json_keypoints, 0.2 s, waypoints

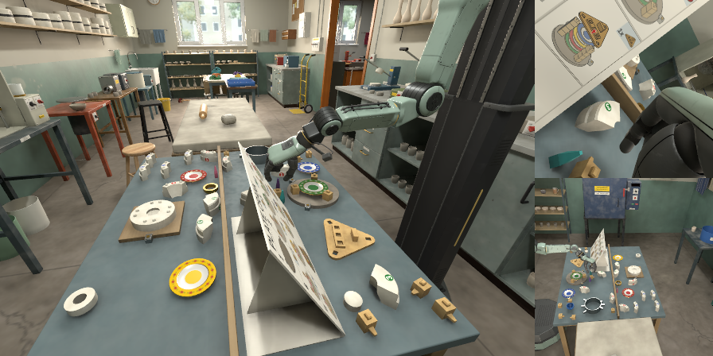R 608 -33 85, 5 -34 -94, 100 -5 7, 24, tips 20 26 149, 20 86 150, 8 52 89, -13 48 80. Base. Camera 794 705 501, -17 -86 -48, -98 20 -1
{"arm": {"points": [602.0, 8.2, 197.5, 585.8, -31.8, 83.3, 630.1, -33.8, 86.4], "thumb": [19.5, 25.6, 148.5], "index": [20.0, 86.0, 150.1], "middle": [7.9, 52.4, 89.3], "ring": [-13.4, 48.3, 79.8]}, "base": [0.0, 0.0, 0.000]}

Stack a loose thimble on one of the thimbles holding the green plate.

{"arm": {"points": [601.5, 8.3, 196.6, 585.8, -31.8, 82.3, 630.3, -33.8, 85.7], "thumb": [19.5, 25.3, 149.0], "index": [20.0, 86.5, 150.0], "middle": [7.8, 52.2, 89.9]}, "base": [0.0, 0.0, 0.001]}
